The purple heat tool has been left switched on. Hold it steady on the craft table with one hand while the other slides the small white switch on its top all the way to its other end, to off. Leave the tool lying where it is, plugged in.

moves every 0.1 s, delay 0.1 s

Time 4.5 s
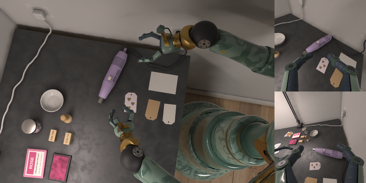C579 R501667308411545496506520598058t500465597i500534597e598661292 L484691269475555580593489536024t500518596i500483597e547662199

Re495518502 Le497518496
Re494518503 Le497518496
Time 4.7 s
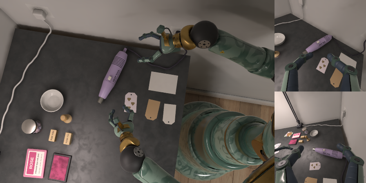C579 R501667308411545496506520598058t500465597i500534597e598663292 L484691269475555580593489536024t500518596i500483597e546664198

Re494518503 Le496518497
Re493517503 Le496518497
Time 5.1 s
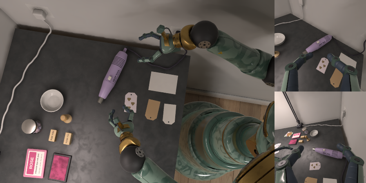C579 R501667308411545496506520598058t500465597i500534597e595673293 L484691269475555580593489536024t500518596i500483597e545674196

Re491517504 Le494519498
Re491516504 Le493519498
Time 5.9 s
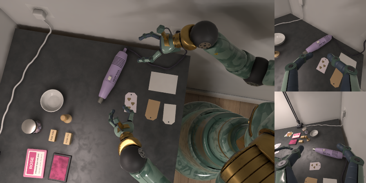C579 R501666308411545496506520598058t500465597i500534597e587686297 L484691269475555580593489536024t500518596i500483597e539689195

Re489513505 Le489517499
Re489513505 Le488517500
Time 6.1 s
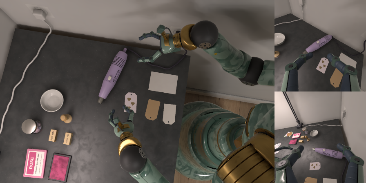C579 R501667308411545496506520598058t500465597i500534597e586688298 L484691269475555580593489536024t500518596i500483597e537691195

Re489511505 Le489515500
Re491509504 L501500500e491512500
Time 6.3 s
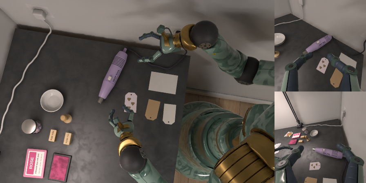C579 R501667308411545496506520598058t500465597i500534597e584691299 L484691269475555580593489536024t500518596i500483597e535694194

Re493507503 Le492510500
Re494506503 Le493509500
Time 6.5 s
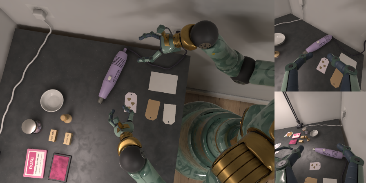C579 R501666308411545496506520598058t500465597i500534597e582693300 L484691269475555580593489536024t500518596i500483597e533697194

Re494506503 Le493508500
R501500499e495505502 Le494507500
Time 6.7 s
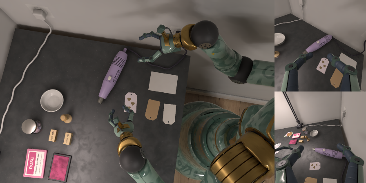C579 R501666308411545496506520598058t500465597i500534597e580694300 L484691269475555580593489536024t500518596i500483597e532699195

Re496504502 Le495506501
R502500500
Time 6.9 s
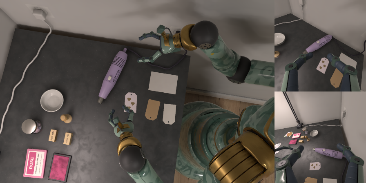C579 R501667308411545496506520598058t500465597i500534597e579695301 L484691269475555580593489536024t500518596i500483597e530701195

Re497503501 L502500500e497504500
Le497503500
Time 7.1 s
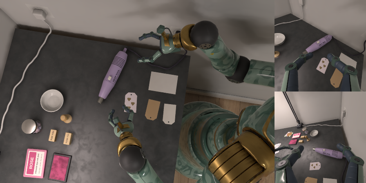C579 R501667308411545496506520598058t500465597i500534597e578696301 L484691269475555580593489536024t500518596i500483597e529702195

R501500500
hold
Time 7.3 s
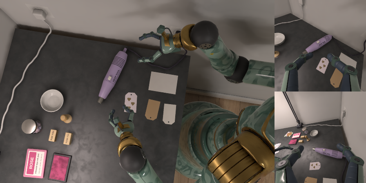C579 R501667308411545496506520598058t500465597i500534597e578696301 L484691269475555580593489536024t500518596i500483597e529702195

hold
hold
R500501499499501500500
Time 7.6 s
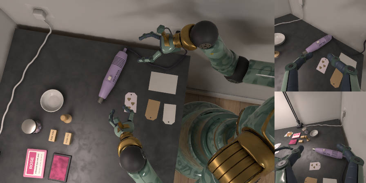C579 R501667308411545496506520598058t500465597i500534597e578696301 L484691269475555580593489536024t500518596i500483597e529702195

R497503497496502499500e499499501
R493507493491504498500e499498503
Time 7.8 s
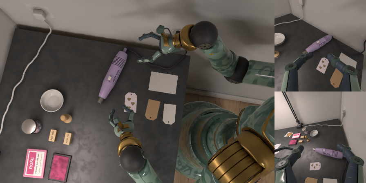C579 R500667308411546496507522597058t500465597i500534597e578696301 L484691269475555580593489536024t500518596i500483597e529702195

R490511490487506496500e499498503
R486515488483509495500e498497503
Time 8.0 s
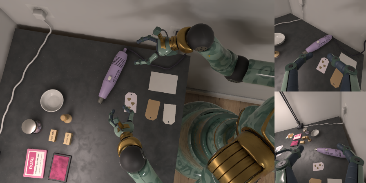C579 R498670306412548496512531594058t500465597i500534597e578696302 L484691269475555580593489536024t500518596i500483597e529702195

R483519487480511494500e498496504
R482525486477513493500e498496504
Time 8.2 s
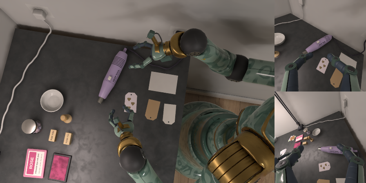C579 R494674303414551495521543588058t500465597i500534597e577695303 L484691269475555580593489536024t500518596i500483597e529702195

R483530486475516492500e498496504
R484535486474519492500e498495504
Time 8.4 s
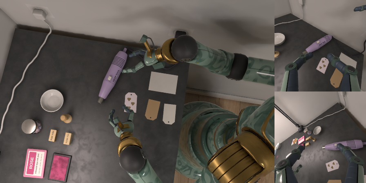C579 R491679301416554495530554579058t500465597i500534597e577695303 L484691269475555580593489536024t500518596i500483597e529702195

R485538489473522492500e498495505
R487541493474523492500e497494505
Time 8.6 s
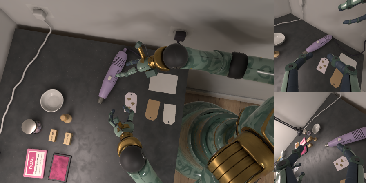C579 R487687298418558497544565562058t500465597i500534597e577694304 L484691269475555580593489536024t500518596i500483597e529702195

R490543497475524492500e497495505
R494542501477525493500e498495505
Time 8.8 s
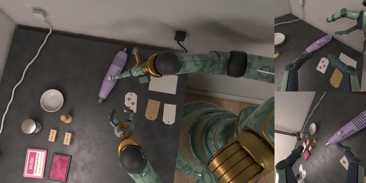C579 R484698297422563500559573534058t500465597i500534597e576692305 L484691269475555580593489536024t500518596i500483597e529702195

R497540505479526494500e498495504
R499536508482524496500e498495504
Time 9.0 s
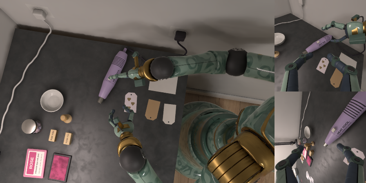C579 R483707298426567504567574511058t500465597i500534597e576691306 L484691269475555580593489536024t500518596i500483597e529702195

R501532510484522497500e499496503
R502527511487519498500e499496503
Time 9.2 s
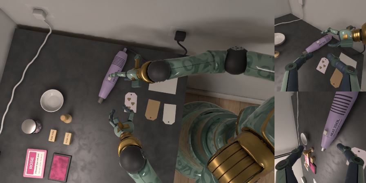C579 R482713300427568507568573496058t500465597i500534597e576691307 L484691269475555580593489536024t500518596i500483597e529702195

R503521510490516499500e499497502
R503515508493512500500e499498501
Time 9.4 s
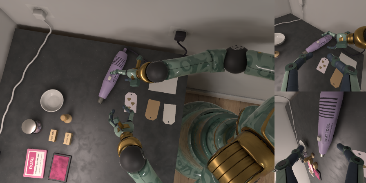C579 R483720303430570511567571477058t500465597i500534597e576690308 L484691269475555580593489536024t500518596i500483597e529702195

R502508505495508500500e500497501
R502503502
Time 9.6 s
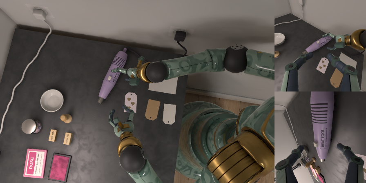C579 R483722304430571513566570472058t500465597i500534597e576690308 L484691269475555580593489536024t500518596i500483597e529702195

hold
hold
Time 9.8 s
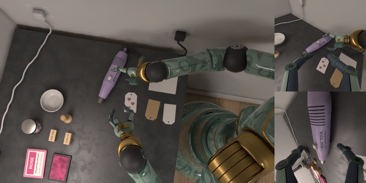C579 R483722304431571513565569470058t500465597i500534597e576690308 L484691269475555580593489536024t500518596i500483597e529702195

L498507508499502501500
L494516517499504502500
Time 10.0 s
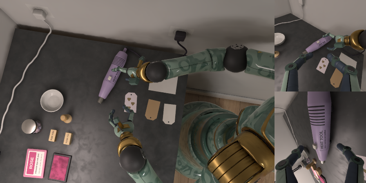C579 R483722304431571513565569470058t500465597i500534597e576690308 L484693270476556580593490535024t500518596i500483597e528702195

L491524526499506504500
L489529531498507505500
